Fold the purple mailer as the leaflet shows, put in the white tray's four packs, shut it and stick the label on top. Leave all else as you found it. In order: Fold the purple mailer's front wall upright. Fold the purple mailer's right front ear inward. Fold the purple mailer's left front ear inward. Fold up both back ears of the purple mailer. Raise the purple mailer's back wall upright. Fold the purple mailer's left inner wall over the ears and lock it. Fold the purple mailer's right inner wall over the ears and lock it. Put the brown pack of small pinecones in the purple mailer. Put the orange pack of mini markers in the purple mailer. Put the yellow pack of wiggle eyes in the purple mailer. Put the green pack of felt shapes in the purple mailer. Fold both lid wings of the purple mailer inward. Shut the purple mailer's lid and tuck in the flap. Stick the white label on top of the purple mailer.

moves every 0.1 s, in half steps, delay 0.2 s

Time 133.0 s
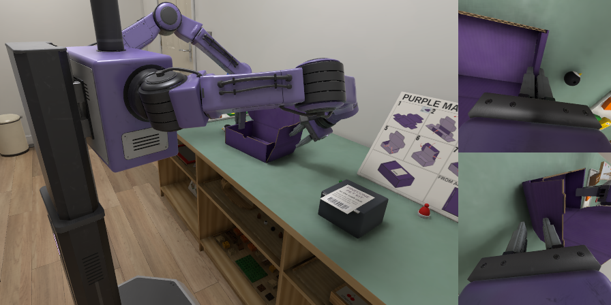C525 R558597490456572554455430556040e543530391 L514606543500600500436500577009e447502526

R480512525500500500509
R482514522497500497500
R480512525494500495500
R477510530486500489500
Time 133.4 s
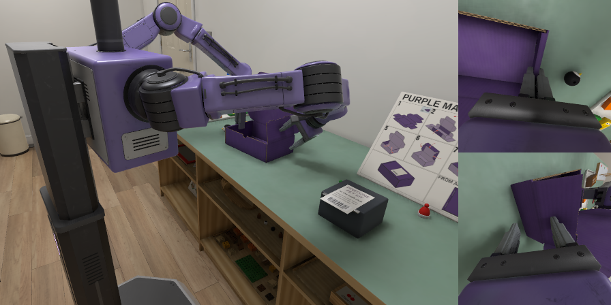C525 R553599495455571555455430555063e543531394 L514606543500600500437500577009e447502526

R475510532478500482500
R477514530472500477500
R481520523468500473497
R486526515464500471500
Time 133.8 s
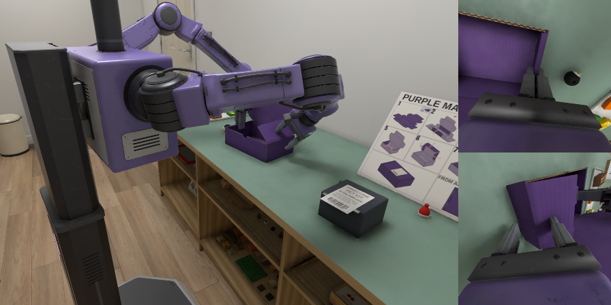C525 R549601500461579548451438561063e542526402 L514606543500600501437500577009e447502526

R495530506464500471494
R499530501465500473500e474470569
R503528497467500474492
R505526494475500480500
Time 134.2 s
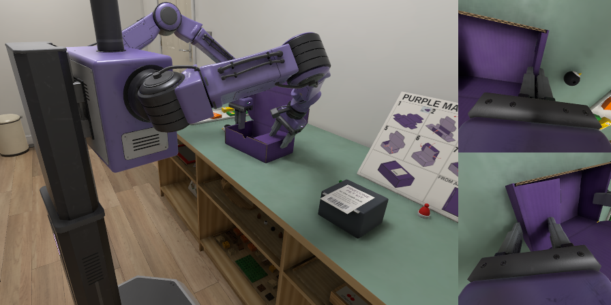C525 R547605502475592530442461572054e538518415 L514606543500600500437500577009e447502526

R505526494483500486492
R507526493486500489500
R505526494484500488500
R505530494483500486500
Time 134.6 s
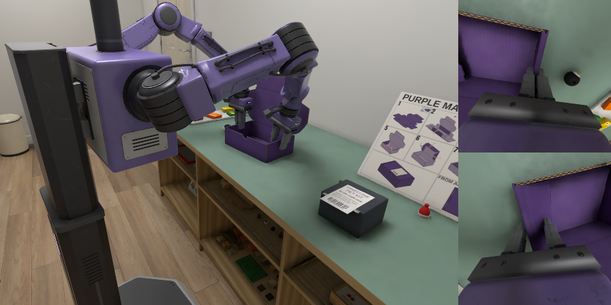C525 R548609502486598517439478576038e535516422 L514606543500600500436500577009e447502526

R504534496481500485497
R503536497481500485500
R503532497483500486500
R504520496487500490500
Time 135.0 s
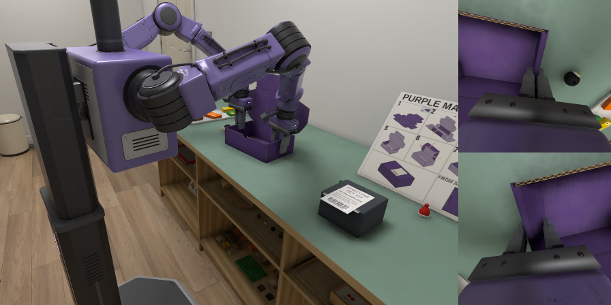C525 R548614501494600507437491577035e531516429 L514606543500600500436500577009e447502526

R505510494
R507504493
R508504491500500500485
R508502491
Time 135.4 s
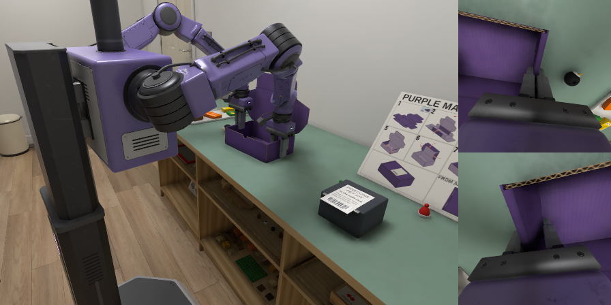C525 R548617501500600500437500578035e529517432 L514606543500600500436500577009e447502526

R508502491
R505504494
hold
hold
